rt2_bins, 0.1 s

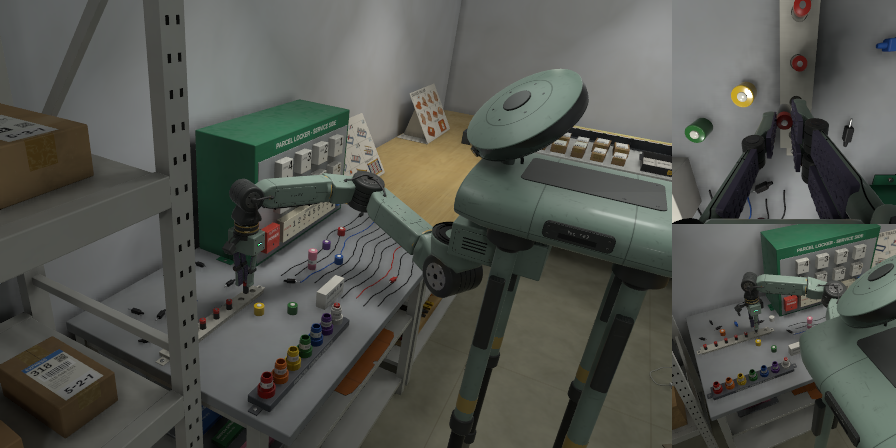R 734 158 85, 0 0 -100, 100 0 0, 14. Base. Camera -9 1142 857, 40 -81 -43, -88 -48 8

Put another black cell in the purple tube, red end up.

0 112 128 133 128 128 128 232 128 128 128
